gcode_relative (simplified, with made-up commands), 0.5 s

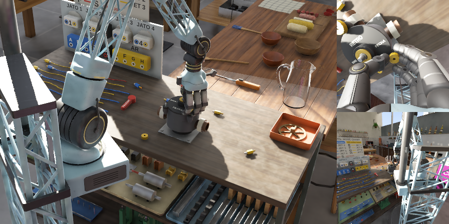R 567 145 973, 0 0 -100, -10 -99 0, 21, tips 0 -20 176, 30 10 175, 0 25 179, -30 9 175. Base. Camera -321 -1158 2010, 43 71 -56, 87 -50 4

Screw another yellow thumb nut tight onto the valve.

G91 G1 X1.3 Y-0.7 Z-0.2 A0.0 B0.0 C-28.0 S20.3
M100 (thumb) 0.0 -13.6 4.4
M100 (index) 0.0 0.4 -0.5
M100 (middle) 0.0 18.7 6.1
M100 (ring) 0.0 0.5 0.0
